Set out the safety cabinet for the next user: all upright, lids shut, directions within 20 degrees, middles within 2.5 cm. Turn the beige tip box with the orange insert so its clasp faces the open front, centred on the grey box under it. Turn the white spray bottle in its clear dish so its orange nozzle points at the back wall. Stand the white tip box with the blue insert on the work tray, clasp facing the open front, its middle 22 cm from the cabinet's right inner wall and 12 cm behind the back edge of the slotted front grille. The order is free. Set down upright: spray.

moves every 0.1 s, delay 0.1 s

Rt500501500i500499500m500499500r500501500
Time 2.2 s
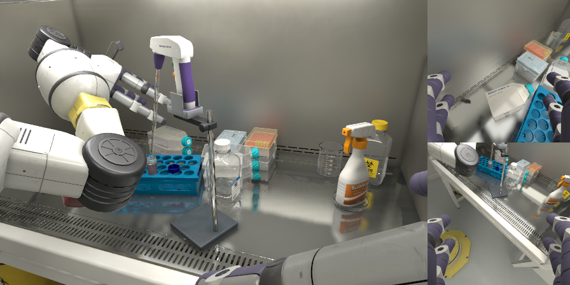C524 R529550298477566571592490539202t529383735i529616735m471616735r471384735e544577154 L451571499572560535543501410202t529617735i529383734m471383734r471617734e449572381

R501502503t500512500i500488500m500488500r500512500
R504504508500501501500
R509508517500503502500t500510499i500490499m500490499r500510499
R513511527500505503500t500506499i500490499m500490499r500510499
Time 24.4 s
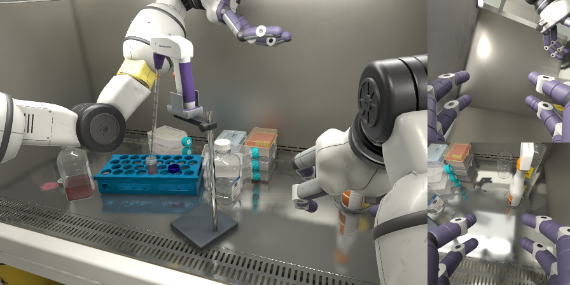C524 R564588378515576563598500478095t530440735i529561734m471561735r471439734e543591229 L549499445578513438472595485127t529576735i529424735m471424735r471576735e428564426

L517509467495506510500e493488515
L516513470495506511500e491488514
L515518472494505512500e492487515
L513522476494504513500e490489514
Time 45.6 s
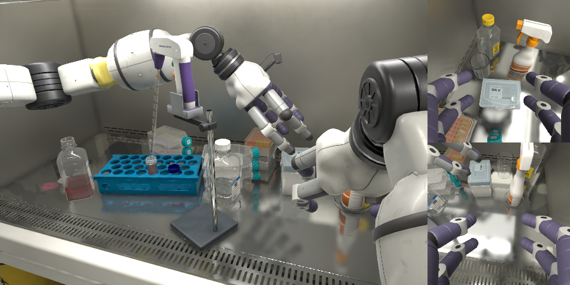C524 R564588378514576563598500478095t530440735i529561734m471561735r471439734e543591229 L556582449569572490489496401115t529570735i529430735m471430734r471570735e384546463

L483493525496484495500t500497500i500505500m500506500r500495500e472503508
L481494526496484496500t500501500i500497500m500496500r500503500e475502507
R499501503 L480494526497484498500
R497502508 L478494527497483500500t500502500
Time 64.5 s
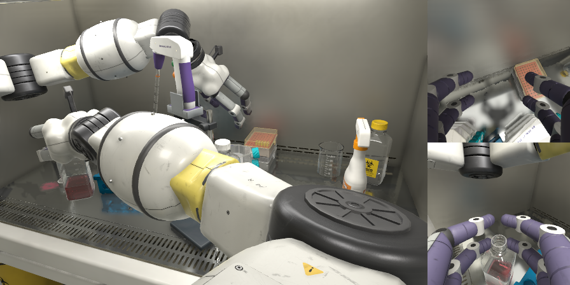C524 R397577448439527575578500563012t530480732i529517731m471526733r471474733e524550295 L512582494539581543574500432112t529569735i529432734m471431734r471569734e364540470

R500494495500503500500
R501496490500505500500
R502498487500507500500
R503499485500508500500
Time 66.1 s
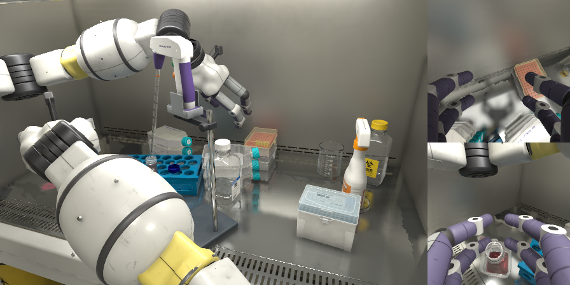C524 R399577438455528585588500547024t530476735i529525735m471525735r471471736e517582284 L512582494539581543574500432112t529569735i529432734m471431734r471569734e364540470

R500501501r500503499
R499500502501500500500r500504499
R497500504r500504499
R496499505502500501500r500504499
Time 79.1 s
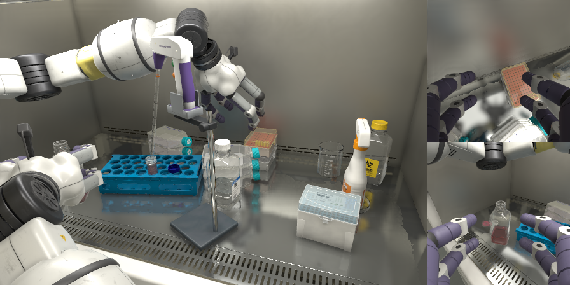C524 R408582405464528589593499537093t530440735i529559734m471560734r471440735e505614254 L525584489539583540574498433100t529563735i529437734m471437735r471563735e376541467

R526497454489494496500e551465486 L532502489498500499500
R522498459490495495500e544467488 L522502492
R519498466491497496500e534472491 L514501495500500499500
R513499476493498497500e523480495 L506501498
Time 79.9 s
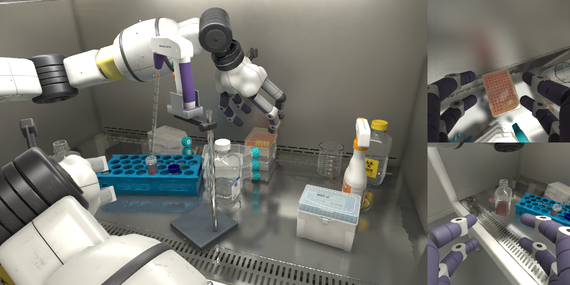C524 R421581380459546579589500546093t530441735i529559734m471560734r471440735e533597244 L538585485539584538574495433100t529563735i529437734m471437735r471563735e390541461

R500500500
hold
hold
L501503501
L503508502
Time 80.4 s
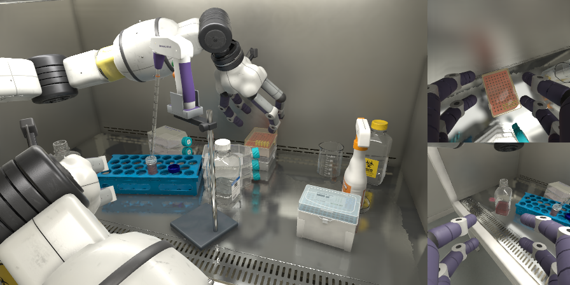C524 R421581380459547579589500546093t530441735i529559734m471560734r471440735e533597244 L538585485539584538574495433100t529563735i529437734m471437735r471563735e390541461

L505515503
L507519504
L509521505500499500500e506505496
L509520505
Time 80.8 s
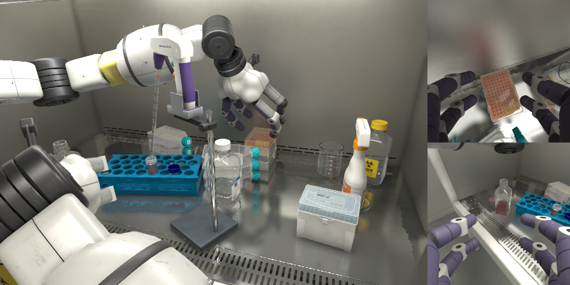C524 R421581380459547579589500546093t530441735i529559734m471560734r471440735e533597244 L540590486539584537574495433100t529563735i529437734m471437735r471563735e392544460

L507515503
L503510502
L501504502
hold
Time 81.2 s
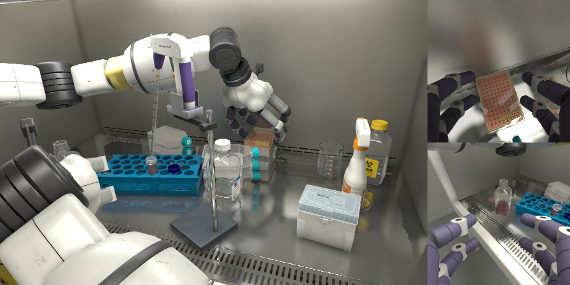C524 R421581380459547579589500546093t530441735i529559734m471560734r471440735e533597244 L543597488538584538575495434100t529563735i529437734m471437735r471563735e394545459

L500500500
Lt500494500i500506500m500506500r500494500
Lt500488500i500512500m500512500r500488500
Lt500488500i500512500m500512500r500488500
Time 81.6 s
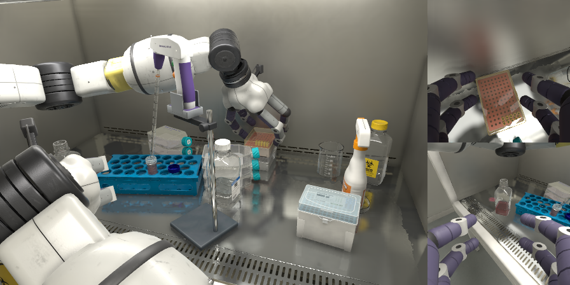C524 R421581380459547579589500546093t530441735i529559734m471560734r471440735e533597244 L543597488539584538575495434098t529561735i529438734m471438735r471562735e394546459

Lt500499500i500505500m500504500r500496500
Lt500497499i500506499m500508499r500492499
Lt500488497i500518496m500521496r500478496
Lt500478494i500532491m500535491r500464491
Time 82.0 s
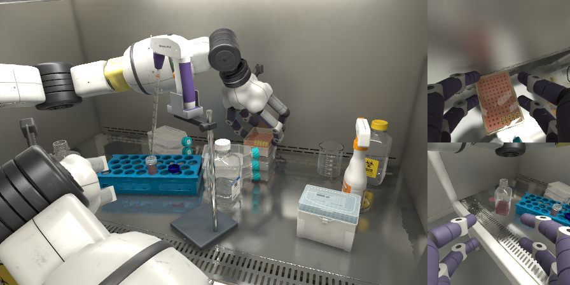C524 R421581380459547579589500546093t530441735i529559734m471560734r471440735e533597244 L543597488539584538575495434079t529552734i529447734m471445735r471556735e394546459

Lt500481495i500531491m500536490r500462490
Lt500492498i500523494m500532492r500464491
Lt500515505i500481506m500505501r500492500
Lr500490500
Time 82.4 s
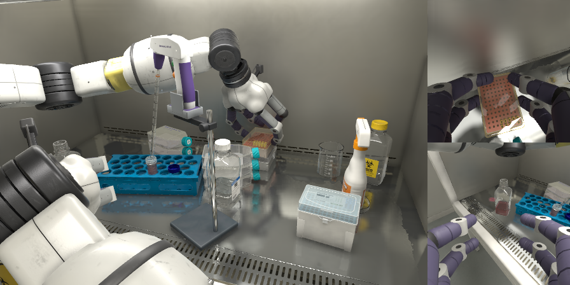C524 R421581380459547579589500546093t530441735i529559734m471560734r471440735e533597244 L543598488539584538575495434025t529530729i529479726m471449734r471555734e394546459

Lm500507501r500489500
Lt500503501m500510499r500487499
Lm500512499r500486499
Lm500513498r500485498
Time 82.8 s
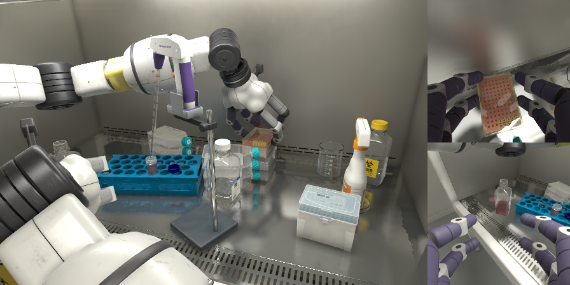C524 R421581380459547579589500546093t530441735i529559734m471560734r471440735e533597244 L543597488539584538575495434067t529547734i529454734m471446736r471554736e394546459

L500501500m500514498r500484497
L500500499m500516498r500483497
L499498498m500517497r500482496
L499496496500503500500m500518497r500481496
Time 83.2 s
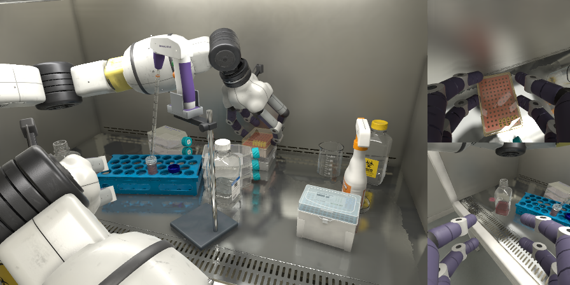C524 R421581380459547579589500546093t530441735i529559734m471560734r471440735e533597244 L543597488539584538575495434068t529547734i529454734m471446736r471553736e394546459

L499494496500506500500m500520496r500480496
L500496497500511500500m500521496r500479496
L500498499499515500500m500522496r500478496
L500500498499517500500m500524495r500477495
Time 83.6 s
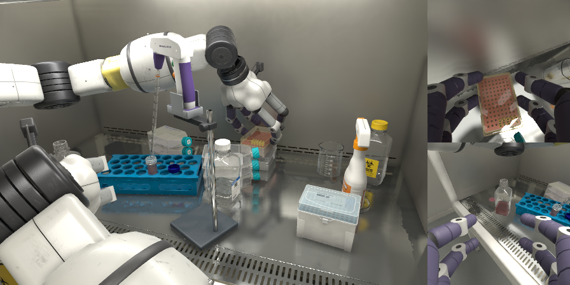C524 R421581380459547579589500546093t530441735i529559734m471560734r471440735e533597244 L543595486542584535569496428068t529547734i529454734m471446736r471552735e391545460

L500499498499517499500m500525495r500476495e485498507
L500499496499517499500m500526494r500475494
L500499495499517499500m500528494r500474494
L499500495499518500500m500529493r500473494
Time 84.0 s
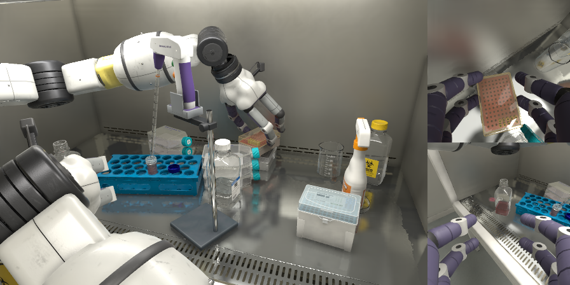C524 R421581380459547579589500546093t530441735i529559734m471560734r471440735e533597244 L543595484549584523549495413068t529547734i529454734m471446736r471552735e386545462

L500500496499517500500m500530493r500472494
L500501496499515500500m500531492r500471493
L500504496500512500500m500532492r500470493
L499506498500508500500m500533492r500469493
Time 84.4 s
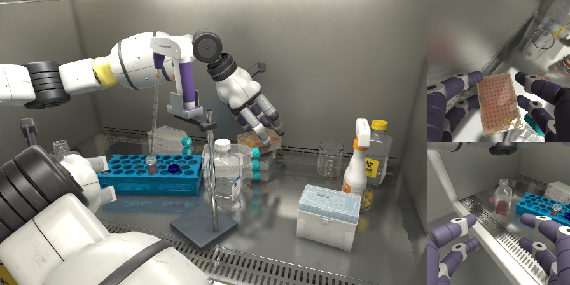C524 R421581380459547579589500546093t530441735i529559734m471560734r471440735e533597244 L543596482553585509525495403068t529547734i529454734m471447735r471552735e383545463

L499506499m500534491r500468492
Lm500536491r500467492
L500503500500500500500m500537490r500466492
Li500499501m500538490r500465491
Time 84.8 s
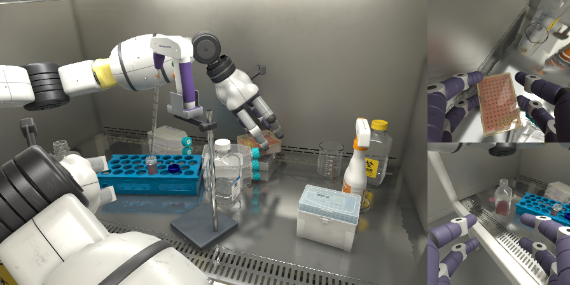C524 R421581380459547579589500546093t530441735i529559734m471560734r471440735e533597244 L543597481553584506518495402067t529547734i529454734m471447735r471552735e382546463

L500502500m500539489r500464491
L500500500500500500500
Lm500541489r500462490
Lm500542488
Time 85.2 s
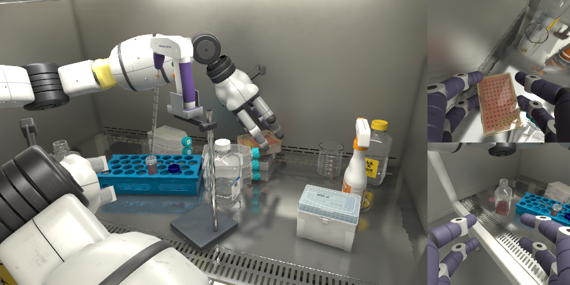C524 R421581380459547579589500546093t530441735i529559734m471560734r471440735e533597244 L543597481554584506518496402067t529547734i529454734m471447735r471552735e382546463

Lr500461489
Lt500505500i500493500m500539488r500465490
Lt500513500i500483500m500530490r500473492
Lt500512500i500481500m500529491r500475492
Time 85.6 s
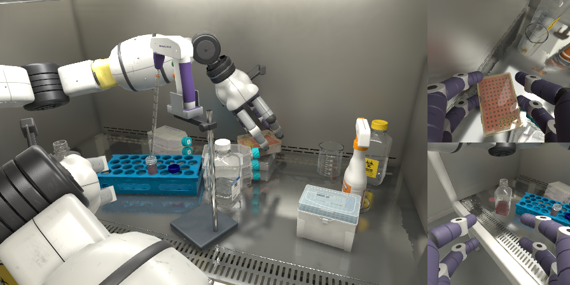C524 R421581380459547579589500546093t530441735i529559734m471560734r471440735e533597244 L543597481554584506518496402070t529548734i529453734m471447735r471552735e382547463

Li500490500m500526492r500475493
Li500499500m500525493r500476494
Li500503500m500523494r500477494
Lm500521495r500478495
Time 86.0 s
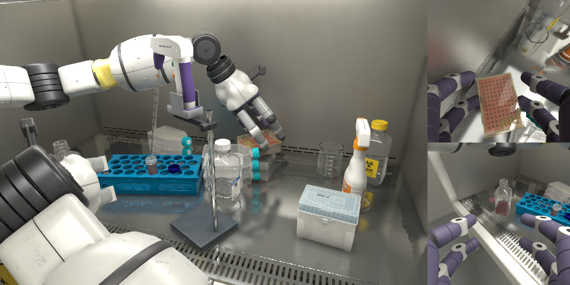C524 R421581380459547579589500546093t530441735i529559734m471560734r471440735e533597244 L543598481554584506518495402097t529560734i529437735m471448733r471554734e382547463

L500497500i500502500m500520495r500479495
L500493499499500500500m500518496r500481496
L500486498500499500500m500517496r500482496
L499480498501497500500m500516497r500483497
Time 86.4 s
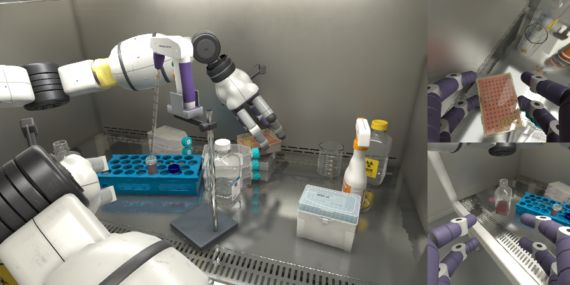C524 R421581380459547579589500546093t530441735i529559734m471560734r471440735e533597244 L543596481554584505518495402095t529560734i529439735m471447733r471554733e382546463

L499482498503493500500m500515497r500485497
L499487500505490500500m500513498r500486498
L500495499507488500500m500512498r500487498
L500500500507487499500m500511498r500488499
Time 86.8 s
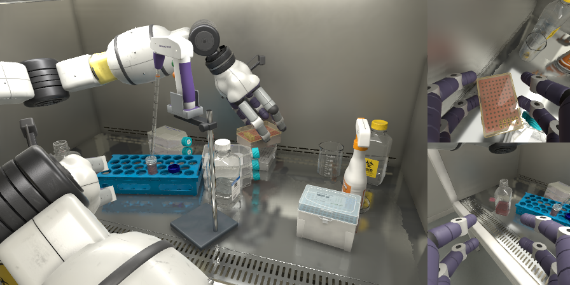C524 R421581380459547579589500546093t530441735i529559734m471560734r471440735e533597244 L543589481553584514527499404095t529560734i529439735m471447733r471554733e383544464

L500506500506488499500m500509499r500490499
L499511500505491500500m500508499r500491499e504502498
L499515500503494500500m500507499r500492499e501502499
L499517499502498500500m500506499r500493499e499506499
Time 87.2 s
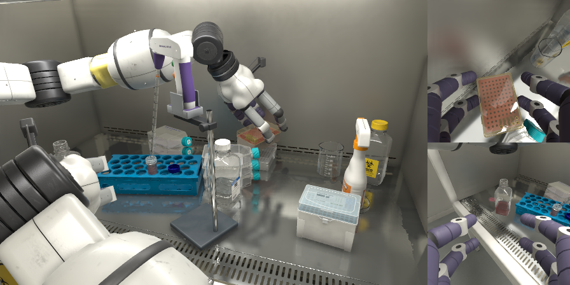C524 R421581380459547579589500546093t530441735i529559734m471560734r471440735e533597244 L542591482550581530543507410095t529560734i529439735m471447734r471554734e384545463

L498515499m500504500r500494500
L499511500m500503500r500495500
L499505500m500502500r500497500
Lm500502500r500498500
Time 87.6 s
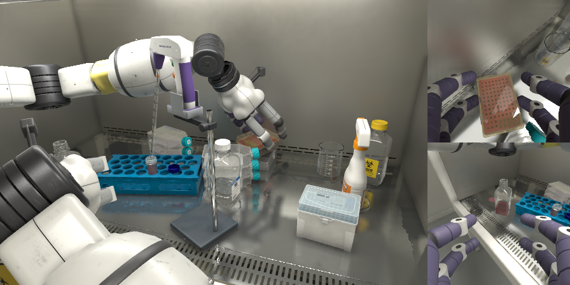C524 R421581380459547579589500546093t530441735i529559734m471560734r471440735e533597244 L542597482550580533545508411095t529560734i529439735m471445734r471554734e384547463

L500503500m500501500r500499500
Lt500497500i500504500m500504500r500497500
Lt500488500i500512500m500501500r500500501
Lt500488500i500512500
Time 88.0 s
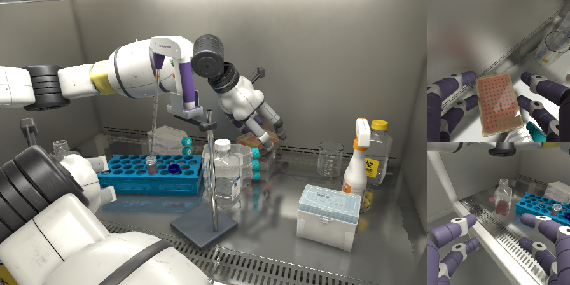C524 R421581380459547579589500546093t530441735i529559734m471560734r471440735e533597244 L542597481550580532545508411093t529559734i529440735m471444734r471554734e383547463

Lt500501500i500501500m500504500r500497500
Lt500498499i500507498m500515498r500485498
Lt500488496i500520494m500528494r500471493
Lt500477494i500533491m500540490r500460489
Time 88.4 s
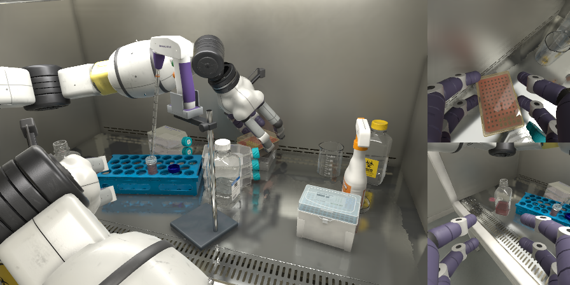C524 R421581380459547579589500546093t530441735i529559734m471560734r471440735e533597244 L542598481550580532545508411077t529552734i529449734m471445735r471554735e383547463

Lt500483495i500524493
Lt500509504i500484505m500507500r500494500
Lm500508500r500493501
Lm500510500r500492500
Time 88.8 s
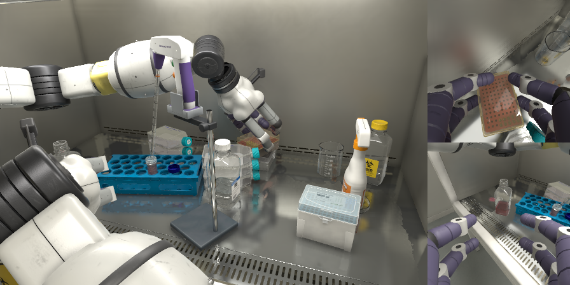C524 R421581380459547579589500546093t530441735i529559734m471560734r471440735e533597244 L542598481550580533545508411035t529534730i529474729m471446735r471553734e383547463

Lm500512499r500489500
Lt500501500m500514499r500488499
Lm500515498r500487498
L501499500m500517498r500485498
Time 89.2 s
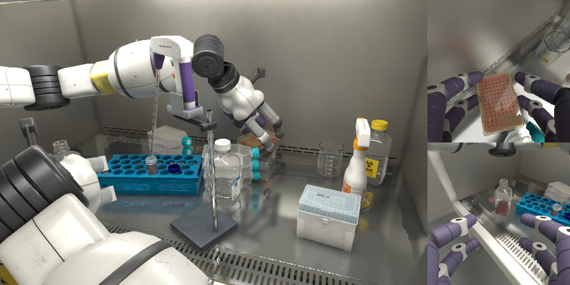C524 R421581380459547579589500546093t530441735i529559734m471560734r471440735e533597244 L542597481550580532545508411067t529546735i529454734m471446736r471554736e383547463

L501497500m500518497r500484497
L502495500500504500500m500519496r500483497
L503494500500509500500m500520496r500481497
L503495501500514500500m500521496r500480496
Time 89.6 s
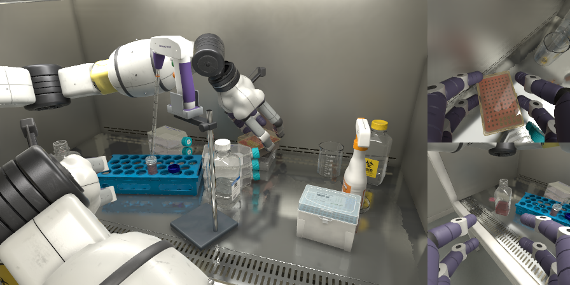C524 R421581380459547579589500546093t530441735i529559734m471560734r471440735e533597244 L542596481550581531543508410068t529547734i529453734m471447736r471554736e383547463

L503498501500517500500m500522496r500479496
L503498502500519499500m500523495r500477495
L503499501499519499500m500524495r500476495e490496504
L502499500499519499500m500526494r500475494
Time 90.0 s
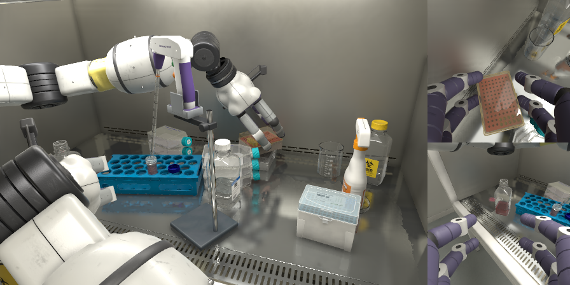C524 R421581380459547579589500546093t530441735i529559734m471560734r471440735e533597244 L544595481556581519521509403068t529547734i529453734m471447736r471554736e380546464

L502499500500519500500m500527494r500474494
L501499501500519500500m500528493r500473494
L500500501499518500500m500529493r500472494
L499501500499517500500m500530492r500471493
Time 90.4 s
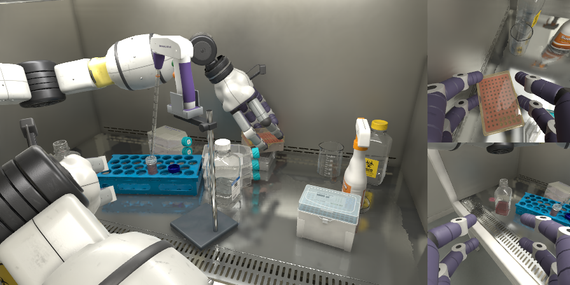C524 R421581380459547579589500546093t530441735i529559734m471560734r471440735e533597244 L545595480559581502491509401068t529547734i529453734m471447736r471553735e379545465

L499501499500517500500m500531492r500469493
L500502499500515499500m500532492r500468492
L500504499500511499500m500533492r500467492
L500506500500506500500m500534491r500466491
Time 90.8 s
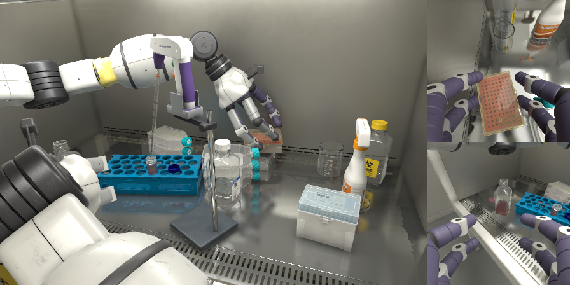C524 R421581380459547579589500546093t530441735i529559734m471560734r471440735e533597244 L545596479558580486467508406068t529547734i529453734m471447735r471553735e382546463

L500505500m500535491r500465491
Lm500536490r500464490
Lm500537490r500463490
Lm500538489r500462489
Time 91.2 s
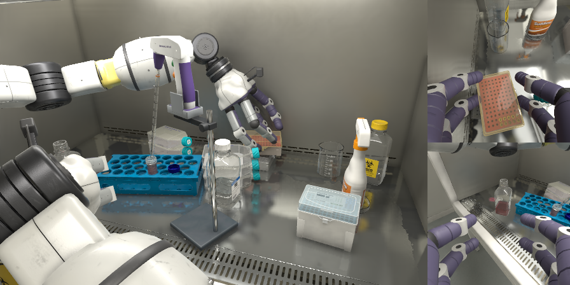C524 R421581380459547579589500546093t530441735i529559734m471560734r471440735e533597244 L544597479557580483461508408068t529547734i529453734m471447735r471553735e384546463

Lm500540489r500461489
Lm500541488r500460489
L500501500500501500500m500542488r500459488
Lm500543487r500458488
